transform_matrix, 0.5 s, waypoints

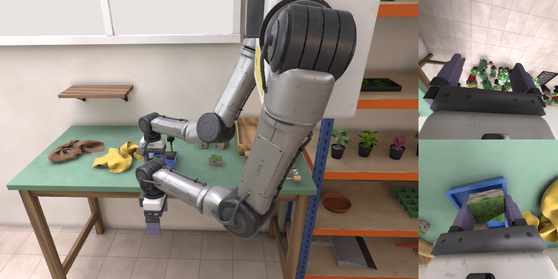R 469 -368 56, 0 0 -100, 100 -1 0, 59. L 379 -17 55, 0 0 -100, 0 100 0, 94. Base. Camera 157 697 710, 7 -89 -46, -100 -6 -2
right matrix: 0.007 1.000 0.003 0.469 1.000 -0.007 0.003 -0.368 0.003 0.003 -1.000 0.056; gripper: 0.059
left matrix: -1.000 0.001 0.000 0.379 0.001 1.000 0.000 -0.017 0.000 0.000 -1.000 0.055; gripper: 0.094
base: 0.000 0.000 0.000

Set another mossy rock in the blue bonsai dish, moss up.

right matrix: 0.007 1.000 0.004 0.469 1.000 -0.007 0.003 -0.367 0.003 0.003 -1.000 0.038; gripper: 0.044
